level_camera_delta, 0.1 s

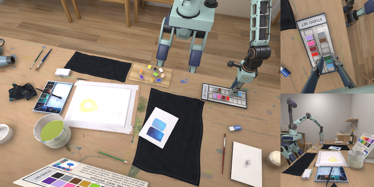R 506 886 601, 0 100 0, 25 0 97, 29. Base. Camera 936, -1 84 55, 100 2 0

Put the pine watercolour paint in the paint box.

R500502500500500500490
